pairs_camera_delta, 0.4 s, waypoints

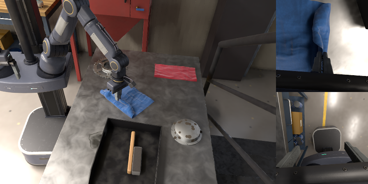R -577 -69 970, -5 71 70, -100 0 -7, 110. L -104 30 1170, -9 74 67, -70 43 -57, 2. Camera 903, 4 -71 -70

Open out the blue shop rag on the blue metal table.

R: position x=+0 y=+0 z=+0 | L: position x=-33 y=+28 z=-19 rotation rx=+17.3 ry=+12.6 rz=-11.4 grip=-2
